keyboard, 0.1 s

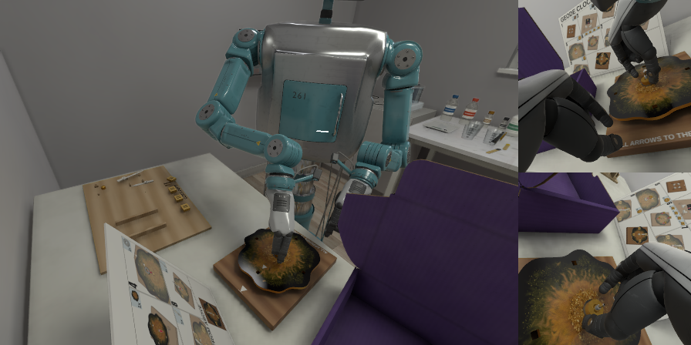R 70 425 391, 0 100 -2, -11 -2 -99, 21, tips 15 22 125, 15 72 126, 6 43 74. L 192 411 447, -34 93 -13, 35 25 90, 5, tips 15 -32 124, 16 -61 125, 6 -44 75. Base. Camera 1288, 2 50 87, 100 -5 0

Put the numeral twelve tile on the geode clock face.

R> a1 r8
